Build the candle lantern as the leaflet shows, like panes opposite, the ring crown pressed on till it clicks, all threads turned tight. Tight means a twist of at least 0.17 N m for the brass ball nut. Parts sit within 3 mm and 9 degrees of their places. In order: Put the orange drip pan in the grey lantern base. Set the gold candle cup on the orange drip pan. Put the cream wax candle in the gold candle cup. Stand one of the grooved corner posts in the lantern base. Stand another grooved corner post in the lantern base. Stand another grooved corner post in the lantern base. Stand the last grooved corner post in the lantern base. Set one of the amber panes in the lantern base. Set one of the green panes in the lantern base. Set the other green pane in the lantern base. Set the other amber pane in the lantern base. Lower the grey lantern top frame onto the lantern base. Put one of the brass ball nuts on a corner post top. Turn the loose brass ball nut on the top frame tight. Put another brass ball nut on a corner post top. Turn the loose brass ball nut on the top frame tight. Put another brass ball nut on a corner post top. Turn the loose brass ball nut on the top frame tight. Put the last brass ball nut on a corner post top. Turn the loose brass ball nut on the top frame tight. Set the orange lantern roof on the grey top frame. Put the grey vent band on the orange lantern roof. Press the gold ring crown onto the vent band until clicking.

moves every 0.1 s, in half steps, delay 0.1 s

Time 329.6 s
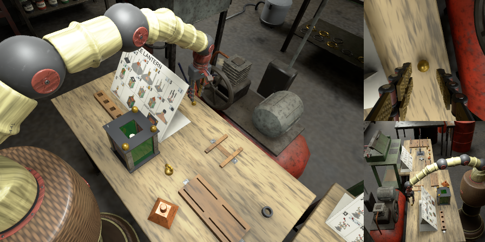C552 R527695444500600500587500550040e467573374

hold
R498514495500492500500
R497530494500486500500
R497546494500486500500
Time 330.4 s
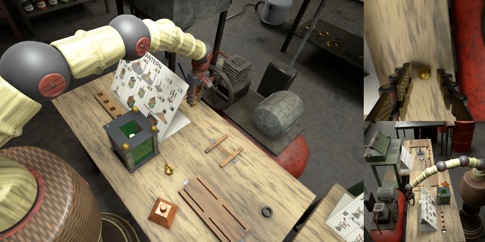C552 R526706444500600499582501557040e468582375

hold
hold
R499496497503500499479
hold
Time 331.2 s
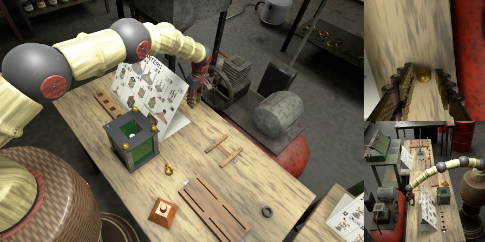C552 R526708444500600500582500558028e468582375

hold
hold
R499494497500500500493
R499494497500500500504
hold
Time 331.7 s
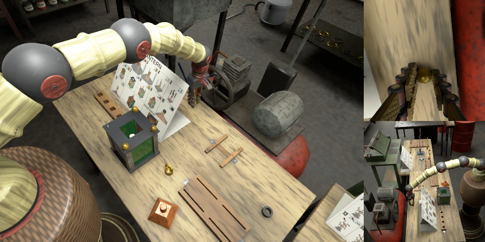C552 R526708444500600500582500558023e468582375

hold
hold
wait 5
R497474496
R496450495
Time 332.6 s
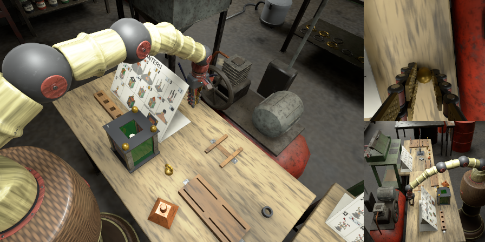C552 R526707444500600499582500558023e468581375

R490418493502498501500
R483400484500496500500
R481386481500496500500
R477384479499494502500
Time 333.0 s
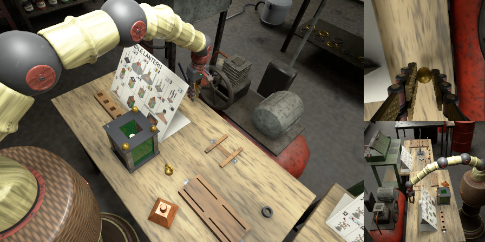C552 R524689442501600501581499559023e465563372

R476386478499494502500
R476388478497494501500
R474386477497492501500
R474384477499492502500
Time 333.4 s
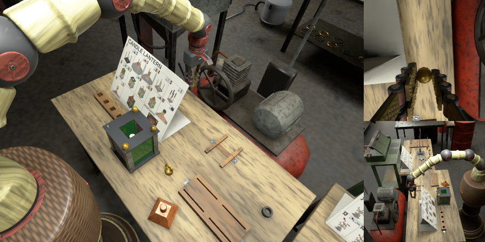C552 R519667438501600500578499563023e460544366

R474384477499492502500
R474386477499492502500
R469390474499488502500
R461398467499484502500
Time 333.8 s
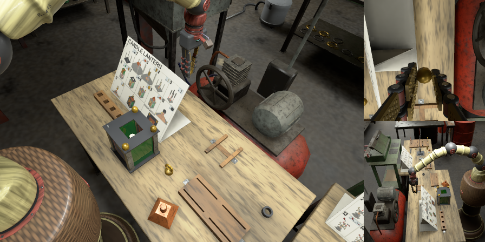C552 R513644433500600501574499568023e453528358

R442430451497476501500
R424464434497468501500
R412490423499460502500
R412496423500458500500
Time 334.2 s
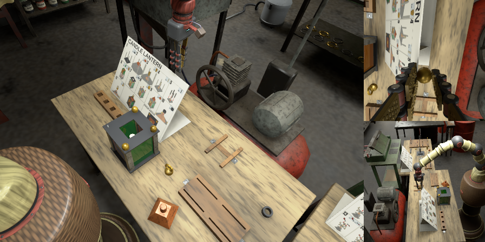C552 R499636422501600500558500582023e442514348

R412504423500456500500
R413510426497456501500
R415518427497456501500
R416526428499456502500
